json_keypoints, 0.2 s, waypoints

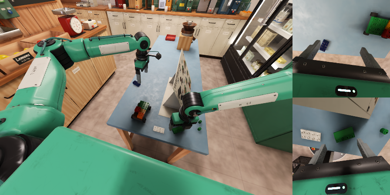R 388 -80 67, -1 -1 -100, 40 -91 0, 84. L 621 200 172, 0 0 -100, -100 6 0, 110. Base. Head 17 50. Camera 129 23 573, 61 19 -77, 30 -95 0
{"right": {"points": [388.9, -79.2, 186.9, 367.1, -32.3, 66.7, 409.3, -127.7, 67.1]}, "left": {"points": [620.8, 200.0, 292.0, 555.7, 204.3, 172.1, 685.5, 196.4, 171.9]}, "base": [0.0, 0.0, 0.000], "head": [0.301, 0.868]}

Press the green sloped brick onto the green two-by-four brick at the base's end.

{"right": {"points": [396.2, -82.1, 174.2, 368.4, -38.4, 54.0, 422.7, -127.5, 54.4]}, "left": {"points": [621.1, 200.1, 291.9, 555.9, 204.3, 172.1, 685.7, 196.6, 171.7]}}
